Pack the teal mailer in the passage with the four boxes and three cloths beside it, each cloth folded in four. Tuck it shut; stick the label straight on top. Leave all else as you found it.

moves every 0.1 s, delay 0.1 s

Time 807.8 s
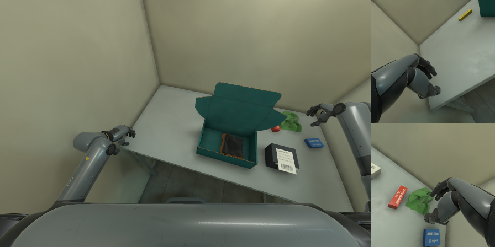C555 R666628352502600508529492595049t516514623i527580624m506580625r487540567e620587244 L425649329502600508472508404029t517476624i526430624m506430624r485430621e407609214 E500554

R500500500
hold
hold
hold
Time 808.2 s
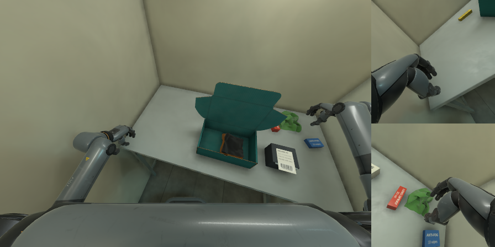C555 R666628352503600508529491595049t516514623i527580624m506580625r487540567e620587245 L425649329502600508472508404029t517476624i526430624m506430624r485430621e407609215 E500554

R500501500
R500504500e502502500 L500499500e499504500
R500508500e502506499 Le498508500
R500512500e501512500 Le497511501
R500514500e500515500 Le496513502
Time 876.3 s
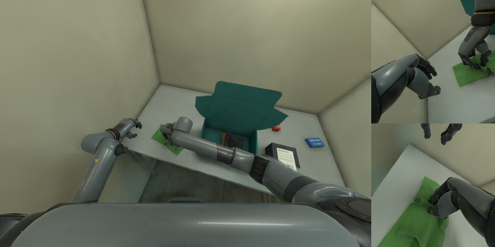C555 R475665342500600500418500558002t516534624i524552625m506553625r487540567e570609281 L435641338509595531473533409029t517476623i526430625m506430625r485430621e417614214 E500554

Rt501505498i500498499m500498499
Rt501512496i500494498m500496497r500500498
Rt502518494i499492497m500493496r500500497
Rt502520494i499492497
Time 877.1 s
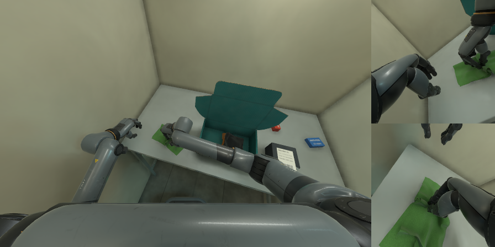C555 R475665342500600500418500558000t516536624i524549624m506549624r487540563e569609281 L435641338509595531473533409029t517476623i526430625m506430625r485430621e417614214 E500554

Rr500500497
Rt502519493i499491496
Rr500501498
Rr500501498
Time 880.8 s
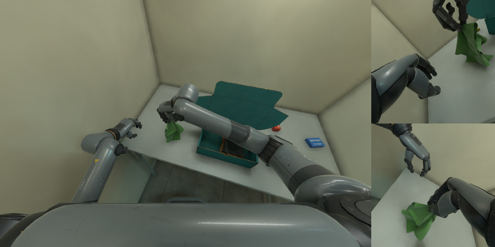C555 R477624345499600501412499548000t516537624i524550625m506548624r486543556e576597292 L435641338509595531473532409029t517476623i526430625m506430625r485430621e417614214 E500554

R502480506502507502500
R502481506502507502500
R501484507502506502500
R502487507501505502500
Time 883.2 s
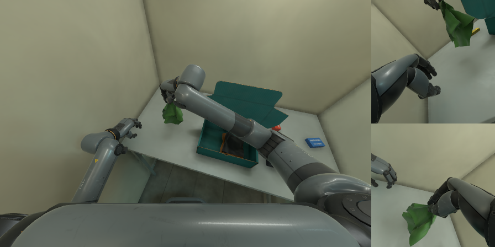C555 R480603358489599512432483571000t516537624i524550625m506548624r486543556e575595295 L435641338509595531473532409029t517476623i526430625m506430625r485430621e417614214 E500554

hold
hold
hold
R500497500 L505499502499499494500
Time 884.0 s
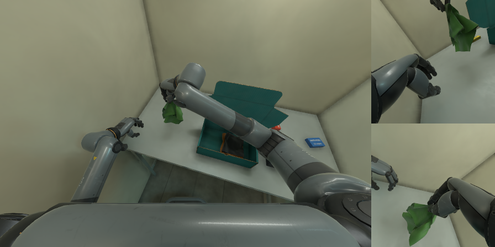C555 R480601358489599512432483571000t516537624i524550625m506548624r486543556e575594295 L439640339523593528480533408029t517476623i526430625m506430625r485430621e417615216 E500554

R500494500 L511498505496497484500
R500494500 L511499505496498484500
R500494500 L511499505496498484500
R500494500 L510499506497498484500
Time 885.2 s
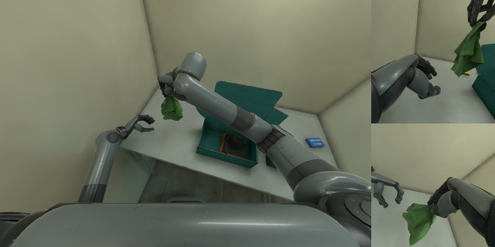C555 R479594358489599512432483571000t516537624i524550625m506548624r486543556e574591298 L455638346578559520511519402029t517476623i526430625m506430625r485430621e424619224 E500554

R501494500 L512500505496498485500e514504505
R500494500 L512501505496498484500e514504504
R500494500 L512501505496498484500e505501503
R500494500 L511501505496497484500e498500503
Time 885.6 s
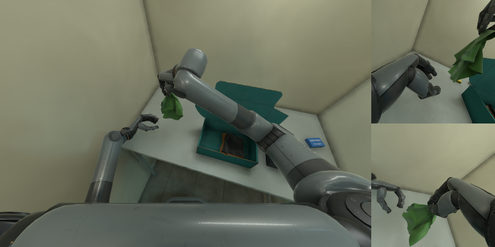C555 R479591358489599513432483571000t516537624i524550625m506548624r486543556e573590299 L461638348590540519517510402029t517476623i526430625m506430625r485430621e429621226 E500554

R499494500 L511500505496497484500e501500503
R500494500 L512500504496498484500e501501503
R500494500 L513501504496498484500e500501504
R501494500 L512501505496498484500e503501504
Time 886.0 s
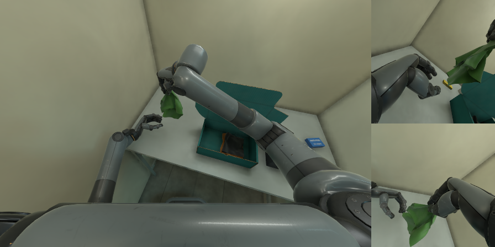C555 R479589358489599512432483571000t516537624i524550625m506548624r486543556e573589300 L466638351596519521522499402029t517476623i526430625m506430625r485430621e430621228 E500554

R500494500 L511501504496498486500e504501504
L507500502498498491500e502501502
L503500501
R500500500500500501500 L500500500
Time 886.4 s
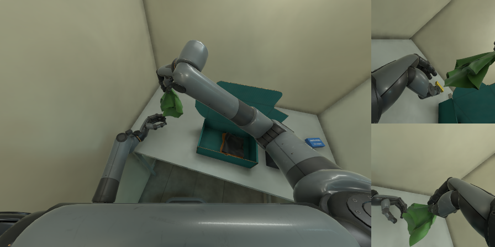C555 R479587358489599512432483571000t516537624i524550625m506548624r486543556e572588301 L471637352597501523523490403029t517476623i526430625m506430625r485430621e431621229 E500554

hold
hold
hold
hold
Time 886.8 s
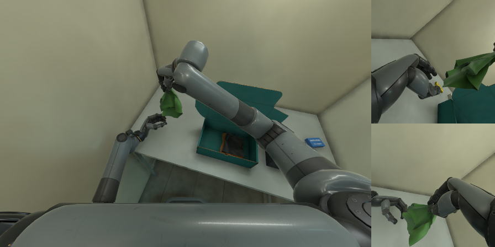C555 R479587358488598512432483571000t516537624i524550625m506548624r486543556e573588300 L471637352597500524524490403029t517476623i526430625m506430625r485430621e431621229 E500554

hold
L499500499
hold
hold
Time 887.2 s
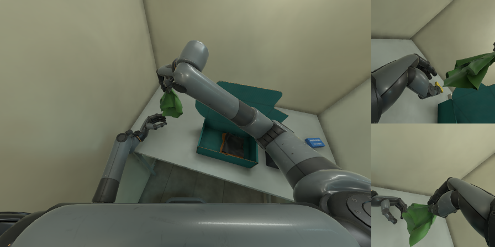C555 R479587358488598512432483571000t516537624i524550625m506548624r486543556e573588300 L470637352597500524524490403029t517476623i526430625m506430625r485430621e431621229 E500554

hold
hold
hold
L505499498
L511498496
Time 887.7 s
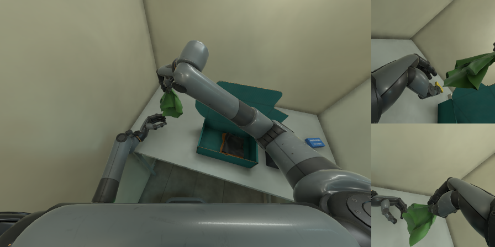C555 R479587358488598512432483571000t516537624i524550625m506548624r486543556e573588300 L470637352597500524524490403029t517476623i526430625m506430625r485430621e431621229 E500554

L514497494
L514497494e497498495
L513498498e492498499
L512498501e492499503
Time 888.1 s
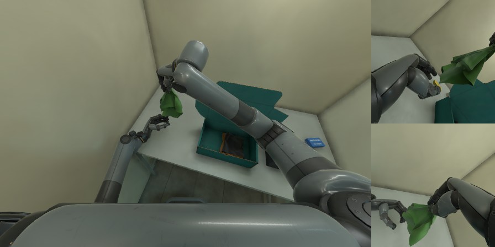C555 R479587358488598512432483571000t516537624i524550625m506548624r486543556e572588300 L476636350597500524524490403029t517476623i526430625m506430625r485430621e431621227 E500554

L511498503
L512498503
L513498503
L512498502
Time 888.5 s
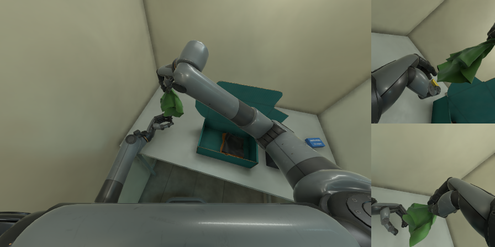C555 R479587358488599512432483571000t516537624i524550625m506548624r486543556e573588300 L481635351597500524524490403029t517476623i526430625m506430625r485430621e430621228 E500554

L511498502
L510498503
L507499502
hold
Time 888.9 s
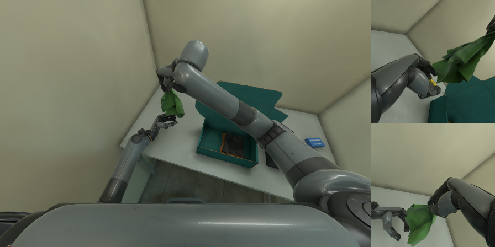C555 R479587358488598512432483571000t516537624i524550625m506548624r486543556e573588300 L486635352597500524524490403029t517476623i526430625m506430625r485430621e431622229 E500554

hold
hold
hold
hold
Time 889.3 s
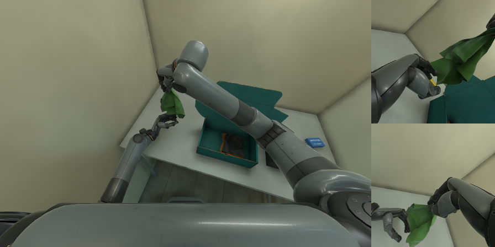C555 R479587358488598512432483571000t516537624i524550625m506548624r486543556e573588300 L486634353597500524524490403029t517476623i526430625m506430625r485430621e432622230 E500554

hold
L501502501
L503505503
L503506504
L502506504
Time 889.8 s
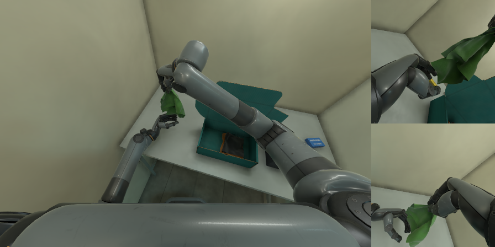C555 R479587358488598512432483571000t516537624i524550625m506548624r486543556e573588300 L487635353597500524524490403029t517476623i526430625m506430625r485430621e432622230 E500554

L501504502
hold
R500499499
hold
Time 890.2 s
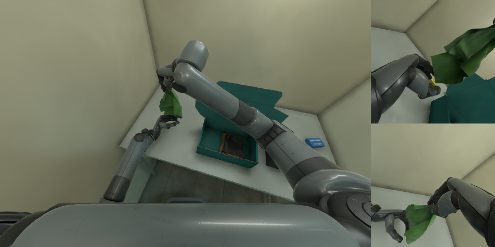C555 R479587358488598512432483571000t516537624i524550625m506548624r486543556e573588300 L488637354597500524524490403029t517476623i526430625m506430625r485430621e433622231 E500554

hold
hold
hold
hold
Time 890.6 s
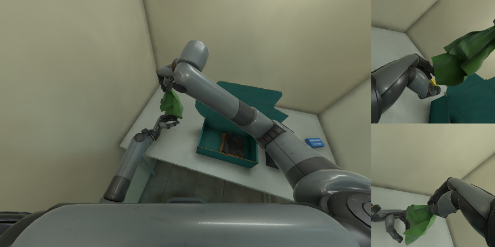C555 R479587358488598512432483571000t516537624i524550625m506548624r486543556e573588300 L488637354597500524524490403029t517476623i526430625m506430625r485430621e433622232 E500554

hold
hold
hold
L502499501500500496500t500498500i500501500m500501500r500501500e499500503
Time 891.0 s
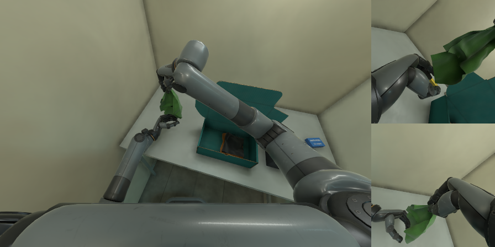C555 R479586358488598512432483571000t516537624i524550625m506548624r486543556e573588300 L488637354597500524524490403029t517476623i526430625m506430625r485430621e433622232 E500554

L504498502501500493500t500494499i500503499m500502499r500503500e499500506
L504498503502500492500t500499500i500501500m500501500r500504500e502500506
L504498503502500492500t500496500i500502500m500501500r500505500e506501506
L504498502502500492500t500500501i500500501m500501501r500502500e509502505
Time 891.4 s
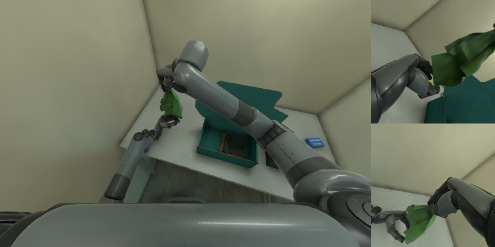C555 R479587358488598512432483571000t516537624i524550625m506548624r486543556e573588300 L489636355597492524523490403024t517473623i525432624m506431624r486433621e433622233 E500554

L504498502502500492500t500499500i500501500e509502505
Lt500493498i500504499m500503499
Lt500499500i500501500m500501500
Lt500495499i500503499m500502499
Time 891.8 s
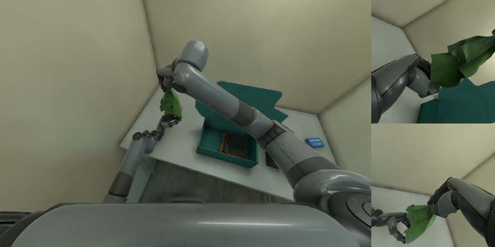C555 R479587358488598512432483571000t516537624i524550625m506548624r486543556e573588300 L490635356595482523522490403021t517471623i525433624m506433625r486435621e436623235 E500554

Lt501492498i500505499m500502499
Lt500501500i500501500m500501500
Lt500502501m500501501r500503500
Lt499502502i500502501m500503501r500505500
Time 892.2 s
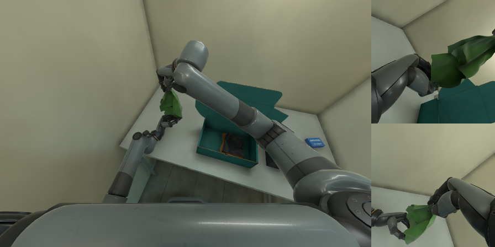C555 R479587358488598512432483571000t516537624i524550625m506548624r486543556e573588300 L490635356595482523522490403013t517466622i525437624m506435624r486435621e436623235 E500554

Lm500505500
Lt500497500i500504500m500505500r500505500
Lt500495500i500505500m500505500r500505500
Li500505500m500505500r500505500
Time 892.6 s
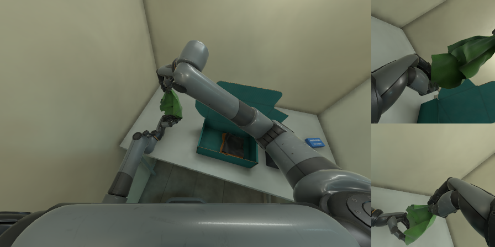C555 R479587358488598512432483571000t516537624i524550625m506548624r486543556e573588300 L490635356595482523522490403010t517466624i525440625m506440625r486441621e436623235 E500554

Lt500496500i500505500m500505500r500505500
Lt500496500i499505500m500505500r500505500
Lt500495500i500505500m500505500r500505500
Li499506500m500506500r500505500
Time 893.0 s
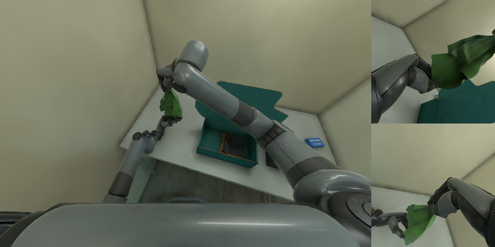C555 R479587358488598512432483571000t516537624i524550625m506548624r486543556e573588300 L490635356595482523522490403000t517461624i524445625m506446625r487447621e436623235 E500554

Lt500494500i499507499m500506500r500505500
Li500505499m500502499
Lt501489497i499507498m500503498
Lt502482494i499511496m500506497
